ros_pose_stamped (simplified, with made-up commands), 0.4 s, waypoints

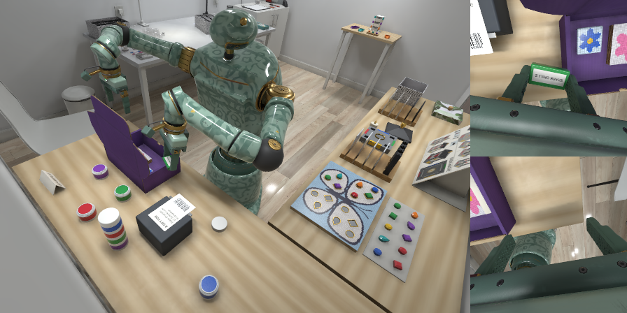R 484 -263 950, 0 0 -100, 0 -100 0, 110. L 532 113 928, 16 -5 -99, -33 -94 -1, 54. Base. Camera 885 620 1496, -61 -43 -66, -65 76 10
right_pose: {position: {x: 0.4838, y: -0.2626, z: 0.9501}, orientation: {x: 1.000, y: 0.000, z: 0.000, w: 0.000}}
right_gripper: {position: 0.1100}
left_pose: {position: {x: 0.5322, y: 0.1130, z: 0.9279}, orientation: {x: 0.982, y: -0.169, z: 0.085, w: 0.011}}
left_gripper: {position: 0.0543}
base: {forward: 0.0000, left: 0.0000, turn_left: 0.000}

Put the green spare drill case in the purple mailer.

right_pose: {position: {x: 0.4837, y: -0.2626, z: 0.9504}, orientation: {x: 1.000, y: 0.000, z: 0.000, w: 0.000}}
left_pose: {position: {x: 0.5071, y: 0.0102, z: 0.9070}, orientation: {x: 0.996, y: -0.008, z: 0.088, w: -0.001}}
left_gripper: {position: 0.0484}
base: {forward: 0.0000, left: -0.0001, turn_left: 0.000}
